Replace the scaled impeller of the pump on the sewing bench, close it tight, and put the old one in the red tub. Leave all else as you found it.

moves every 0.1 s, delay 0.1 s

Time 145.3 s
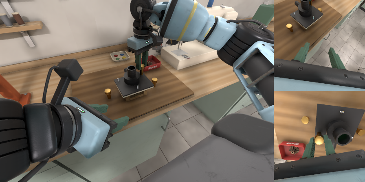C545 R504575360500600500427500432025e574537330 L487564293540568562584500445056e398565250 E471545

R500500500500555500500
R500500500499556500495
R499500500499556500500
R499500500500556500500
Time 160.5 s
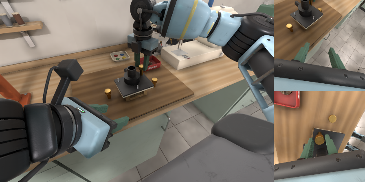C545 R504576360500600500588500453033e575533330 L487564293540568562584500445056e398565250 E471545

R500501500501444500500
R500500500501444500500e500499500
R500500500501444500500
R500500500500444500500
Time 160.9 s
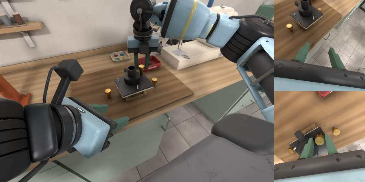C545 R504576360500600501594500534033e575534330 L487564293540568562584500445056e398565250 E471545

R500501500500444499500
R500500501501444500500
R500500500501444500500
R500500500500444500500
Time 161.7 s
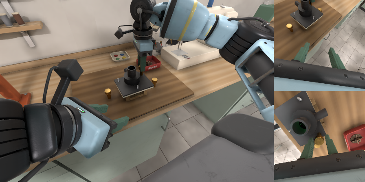C545 R504576360500600500467500594033e574535330 L487564293540568562584500445056e398565250 E471545

R500500500501444500500
R500500500501444500500e500498500
R500500500500444500500
R500500500500444500500
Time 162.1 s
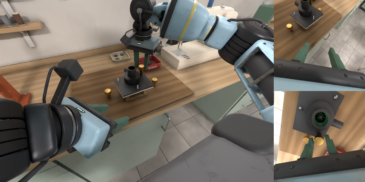C545 R504576360500600500404500528033e574535330 L487564293540568562584500445056e398565250 E471545

R500500500501444500500
R500500500501444500500
R500500500500445500500
R500500500500448499500
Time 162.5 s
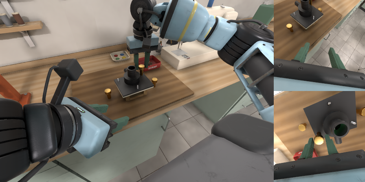C545 R504576360499600500414500448033e574537330 L487564293540568562584500445056e398565250 E471545

R500500500500467499500e501498499
R500500500500492500488
R500500500500522500500
R500501500500544500500
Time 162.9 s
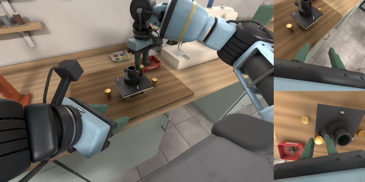C545 R504576361500600500423500436025e574537330 L487564293540568562584500445056e398565250 E471545

R500501499500554500500
R500501499500556500500
R499501499499556500495
R499501499499556501500e500496500
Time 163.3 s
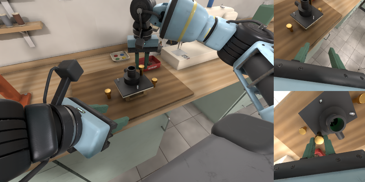C545 R504576361500600501400500501025e574537330 L487564293540568562584500445056e398565250 E471545

R499501499499556501500
R499501499500556501500
R498501499500557501500
R498501499500556501500
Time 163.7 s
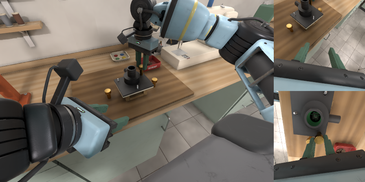C545 R505576360500600500434500575025e574535330 L487564293540568562584500445056e398565250 E471545

R498501500500556501500
R498501500499556501500e499496500
R497501500500556501500
R497501500500556501500
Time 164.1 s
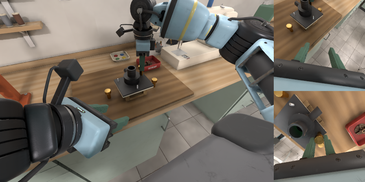C544 R505576361501600500511500599025e574535330 L487564293540568562584500445056e398565251 E471545

R498501501500556501500
R498501501500556501500
R498501501500557501500
R498501501500557501500
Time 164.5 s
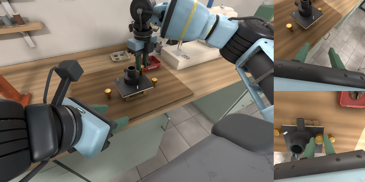C544 R505577360501600500581499559025e574535330 L487564293540568562584500445056e398565251 E471545

R498501501500556501500e500497500
R498501502500556501500
R499501502500556501500
R499501502500556501500
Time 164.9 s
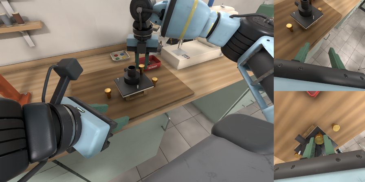C544 R505576360501600500595499470025e575533330 L487563293540568562584500445056e398564251 E471545

R499501502500557501500e502495499
R499501501500557501500
R500501501500556501500
R500501501500552500500
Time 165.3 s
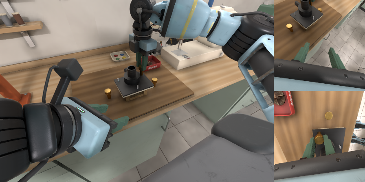C545 R504576360500600500541500409025e575532330 L487564293540568562584500445056e398565250 E471545

R500501501500533500500
R500501501500512500500
hold
hold
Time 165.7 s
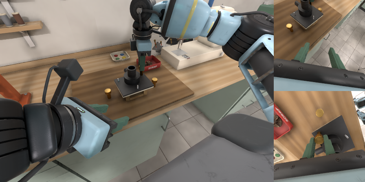C544 R504576360500600500513500401025e575532330 L487564293540568562584500445056e398565251 E471545

R500501500500477500514
R500501500500454500508
R500500501500445500500
R500499500501444500500e500499500
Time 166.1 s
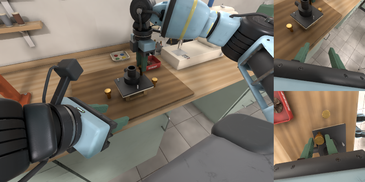C545 R504576360500600500553500415033e575532330 L487564293540568562584500445056e398565250 E471545

R500500499501444500500
R500500500500444500500
R500501500500444500500
R500500500500444500500
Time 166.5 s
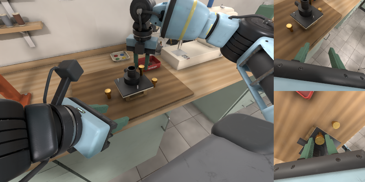C544 R504577361500600500599500483033e575533330 L487564293540568562584500445056e398565250 E471545

R500500500501444500500
R500500500501444500500e500498500
R500500500500444500500
R500499500500444500500
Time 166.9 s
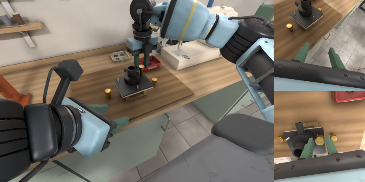C545 R504577360500600500579500562033e575534330 L487564293540568562584500445056e398565250 E471545

R500500500500444500500
R500500500501444500500
R500500500501444500500
R500500500500444500500
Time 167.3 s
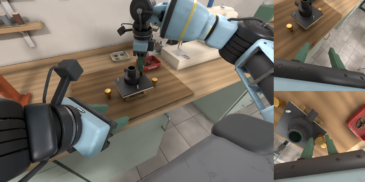C545 R504576360500600501497499600033e574535330 L487564293540568562584500445056e398565250 E471545

R500500500500445500500e500499500
R500500500500445500500
R500500500500444500500
R500500500500444500500
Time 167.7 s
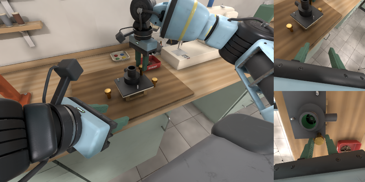C545 R504576360500600500424500565033e574536330 L487564293540568562584500445056e398565250 E471545

R500500500501444500500
R500500500501444500500e500499500
R500501500500444500500
R500500500500444500500
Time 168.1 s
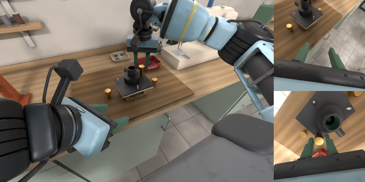C545 R504576360500600500400500498033e574536330 L487564293540568562584500445056e398565250 E471545

R500501500501444500500
R500500500501448500500
R500500500500468499500
R500500500500492499467
